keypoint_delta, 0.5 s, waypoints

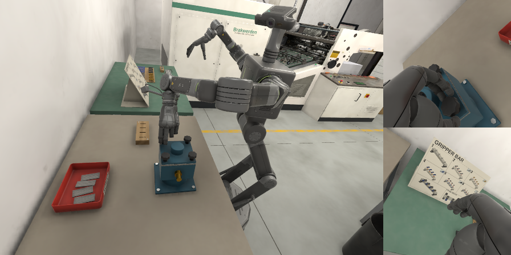R 70 275 1329, 0 100 0, -100 0 2, 96, tips 15 -12 123, 21 106 124, 4 106 125, -13 107 122, -28 104 102. L -55 459 608, 0 100 0, -7 0 100, 33, tips 15 -23 124, 24 -71 125, 6 -70 125, -10 -41 66, -21 -39 59. Base. Camera 641, 7 54 84, 99 -13 0

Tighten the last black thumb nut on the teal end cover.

R500500500500501500500501500 L500498500490501476509501523t501491498i499506499m500506499r500500499l501500499 B500500500
